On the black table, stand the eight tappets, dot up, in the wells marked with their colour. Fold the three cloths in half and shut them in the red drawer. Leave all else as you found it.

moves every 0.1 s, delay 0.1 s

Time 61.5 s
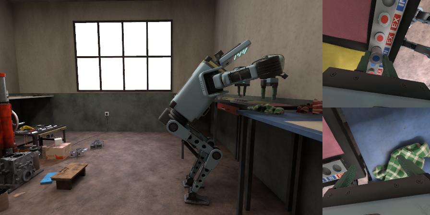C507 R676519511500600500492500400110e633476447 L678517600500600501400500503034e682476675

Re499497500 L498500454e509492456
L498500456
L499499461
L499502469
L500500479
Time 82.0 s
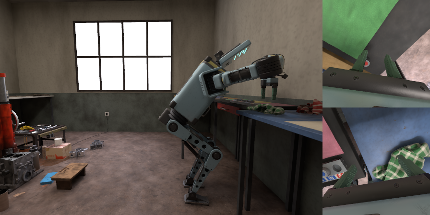C507 R676519511500600500492500400110e633475447 L683518727500600500408500461046e609487729

L501505532
L501510521501499500500
L501514510
L500518504
L500519501
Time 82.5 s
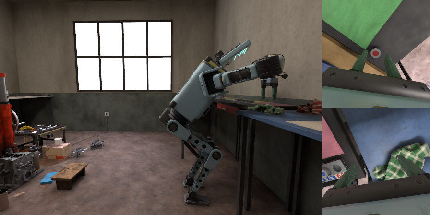C507 R676519511500600500492500400110e633475447 L683523739500600500409500458046e610488729

L500515500
L500510499
L501505499
hold
hold
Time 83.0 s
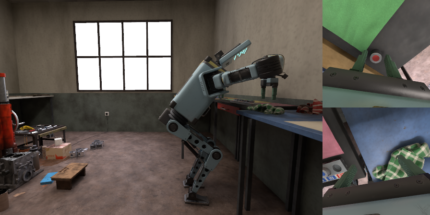C507 R676519511500600500492500400110e633475447 L683529739500600501409500458046e608488729

hold
L500500500500500500496
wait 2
L500500500500500500496
hold
L500500500500500500496
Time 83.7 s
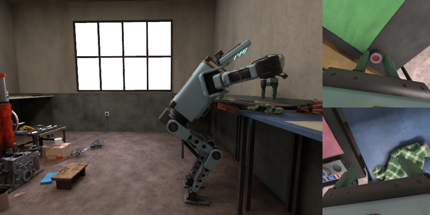C507 R676519511500600500492500400110e633475447 L683529739500600501409500458038e608488729

hold
L500500500500500500496
hold
L499500500500500500496
hold
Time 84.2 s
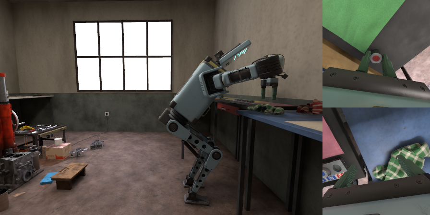C507 R676519511500600500492500400110e633475447 L683529739500600501409500458030e608488729

L500500500500500500496
hold
hold
L500495500
L500490500
L500481500
